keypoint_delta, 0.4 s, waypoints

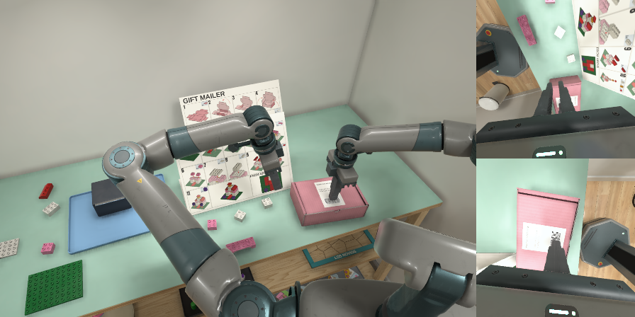R 320 890 723, 0 100 0, 17 0 -98, 0. L 111 775 684, 26 96 5, -17 0 98, 16. Base. Camera 987, -1 70 72, 100 1 0

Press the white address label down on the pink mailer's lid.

R506478502488501537502500458 L499500500494501540508501461 B500500500
